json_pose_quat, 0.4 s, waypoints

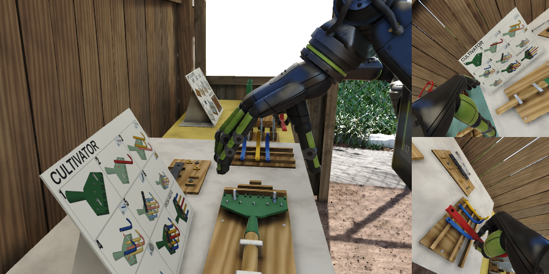R 353 -450 138, 5 -33 -94, 100 2 4, 1, tips 15 35 124, 16 58 125, 7 45 63, -10 43 56, -22 42 51. L 401 327 273, 0 0 -100, -100 0 0, 96, tips 15 12 123, 21 -106 124, 4 -106 125, -13 -107 122, -28 -104 102. Base. Camera 406 814 451, 16 -95 -28, -99 -16 -1
{"right": {"position": [0.353, -0.450, 0.138], "rotation": [0.136, 0.693, 0.700, -0.104], "gripper": 0.001, "thumb": [0.015, 0.035, 0.124], "index": [0.016, 0.058, 0.125], "middle": [0.007, 0.045, 0.063], "ring": [-0.010, 0.043, 0.056], "little": [-0.022, 0.042, 0.051]}, "left": {"position": [0.401, 0.327, 0.273], "rotation": [0.000, -0.707, 0.707, 0.001], "gripper": 0.096, "thumb": [0.015, 0.012, 0.123], "index": [0.021, -0.106, 0.124], "middle": [0.004, -0.106, 0.125], "ring": [-0.013, -0.107, 0.122], "little": [-0.028, -0.104, 0.102]}, "base": [0.000, 0.000, 0.000]}

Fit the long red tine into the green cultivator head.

{"right": {"position": [0.408, -0.296, 0.145], "rotation": [0.157, 0.693, 0.691, -0.128], "gripper": 0.000, "thumb": [0.018, 0.059, 0.114], "index": [0.020, 0.036, 0.114], "ring": [-0.011, 0.042, 0.056]}, "left": {"position": [0.403, 0.328, 0.272]}}
